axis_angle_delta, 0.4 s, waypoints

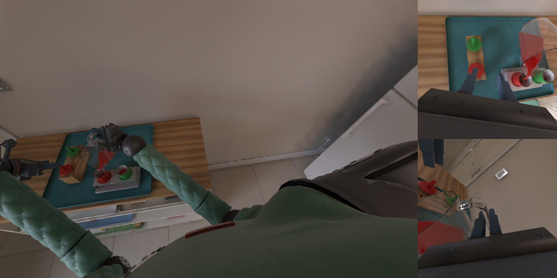R 727 233 246, 72 69 -7, 32 -25 91, 9. L 679 430 193, 47 -30 -83, -54 -84 0, 42. Base. Camera 127 -25 824, 53 -24 -82, -41 -91 0

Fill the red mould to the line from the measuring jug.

right position: 0.0 0.0 0.1; rotation: 0.94 -0.35 -0.01 0.1; gripper: 0.0
left position: 0.0 0.0 0.0
base: 0.0 0.0 0.0
